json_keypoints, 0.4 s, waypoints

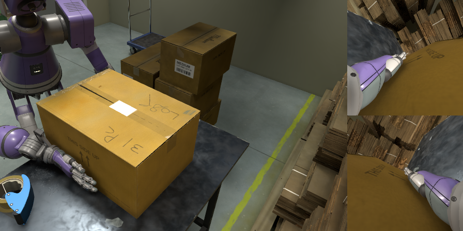R 609 20 74, 28 96 0, 93 -27 -24, 27, tips 55 104 74, 26 139 102, 5 153 102, -18 145 97. L 537 235 72, 79 -61 0, -59 -77 24, 30, tips 55 -104 74, 27 -144 97, 4 -154 102, -17 -145 98. Camera 1270 -192 788, -62 50 -61, 59 81 7
{"right": {"points": [575.6, -95.3, 73.6, 586.8, 26.4, 79.6, 630.8, 13.7, 68.4], "thumb": [55.5, 103.8, 74.1], "index": [26.1, 138.9, 102.4], "middle": [4.8, 153.0, 102.1], "ring": [-17.6, 144.7, 97.4]}, "left": {"points": [441.9, 308.4, 71.8, 522.0, 215.8, 78.2, 551.8, 254.4, 66.2], "thumb": [55.4, -103.5, 74.2], "index": [26.6, -144.0, 96.6], "middle": [4.5, -153.6, 102.1], "ring": [-17.4, -145.0, 97.8]}}

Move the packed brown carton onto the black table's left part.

{"right": {"points": [564.0, -80.9, 76.2, 582.0, 40.0, 81.8, 625.4, 24.7, 70.3], "thumb": [55.4, 103.8, 74.2], "index": [26.5, 141.6, 98.7], "middle": [4.8, 153.1, 102.4], "ring": [-17.5, 144.6, 97.5]}, "left": {"points": [442.2, 291.5, 75.5, 527.6, 203.7, 81.3, 555.0, 243.9, 68.8], "thumb": [55.9, -103.6, 74.4], "index": [26.7, -143.2, 97.0], "ring": [-17.6, -144.0, 98.7]}}
